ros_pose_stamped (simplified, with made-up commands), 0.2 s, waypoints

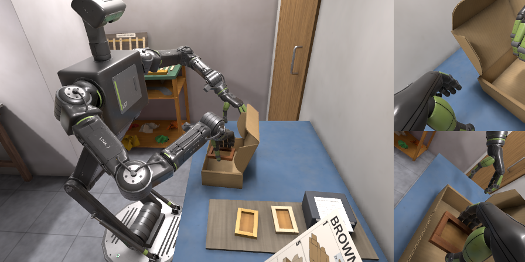R 455 8 98, 9 2 -100, 1 100 2, 62, tips 14 8 125, 21 85 125, 4 85 126, -12 86 121, -27 82 109. L 473 234 110, 9 -23 -97, -96 22 -15, 70, tips 15 -4 124, 21 -89 126, 4 -89 125, -12 -90 122, -27 -90 109. Base. Camera 618 -743 694, -27 80 -54, 96 28 -6
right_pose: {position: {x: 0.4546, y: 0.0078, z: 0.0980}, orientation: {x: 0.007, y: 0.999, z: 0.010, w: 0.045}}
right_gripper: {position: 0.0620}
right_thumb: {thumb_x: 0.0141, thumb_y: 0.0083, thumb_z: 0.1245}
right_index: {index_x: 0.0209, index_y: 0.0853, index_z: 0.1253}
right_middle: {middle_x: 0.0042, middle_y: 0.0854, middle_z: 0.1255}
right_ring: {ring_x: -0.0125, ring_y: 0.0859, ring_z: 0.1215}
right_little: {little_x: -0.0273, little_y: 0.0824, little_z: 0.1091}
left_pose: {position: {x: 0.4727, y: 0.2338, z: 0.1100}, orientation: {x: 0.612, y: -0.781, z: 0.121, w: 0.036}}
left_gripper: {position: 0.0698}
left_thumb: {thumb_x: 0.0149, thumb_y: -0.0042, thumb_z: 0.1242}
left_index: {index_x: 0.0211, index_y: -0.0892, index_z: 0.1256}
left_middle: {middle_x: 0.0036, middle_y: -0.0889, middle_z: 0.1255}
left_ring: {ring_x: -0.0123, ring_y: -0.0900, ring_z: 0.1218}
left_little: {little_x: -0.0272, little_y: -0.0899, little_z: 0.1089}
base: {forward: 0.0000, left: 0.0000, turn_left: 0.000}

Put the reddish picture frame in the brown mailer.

right_pose: {position: {x: 0.4621, y: 0.0273, z: 0.0773}, orientation: {x: -0.044, y: 0.998, z: 0.010, w: 0.048}}
right_gripper: {position: 0.0470}
right_thumb: {thumb_x: 0.0135, thumb_y: 0.0306, thumb_z: 0.1225}
right_index: {index_x: 0.0206, index_y: 0.0760, index_z: 0.1258}
right_middle: {middle_x: 0.0047, middle_y: 0.0762, middle_z: 0.1244}
right_ring: {ring_x: -0.0123, ring_y: 0.0831, ring_z: 0.1217}
right_little: {little_x: -0.0274, little_y: 0.0829, little_z: 0.1091}
left_pose: {position: {x: 0.4727, y: 0.2342, z: 0.1099}, orientation: {x: 0.612, y: -0.781, z: 0.121, w: 0.036}}
left_gripper: {position: 0.0702}
left_thumb: {thumb_x: 0.0148, thumb_y: -0.0043, thumb_z: 0.1242}
left_index: {index_x: 0.0210, index_y: -0.0895, index_z: 0.1256}
left_middle: {middle_x: 0.0036, middle_y: -0.0891, middle_z: 0.1255}
left_ring: {ring_x: -0.0123, ring_y: -0.0902, ring_z: 0.1218}
left_little: {little_x: -0.0275, little_y: -0.0916, little_z: 0.1088}
base: {forward: 0.0000, left: -0.0001, turn_left: 0.000}
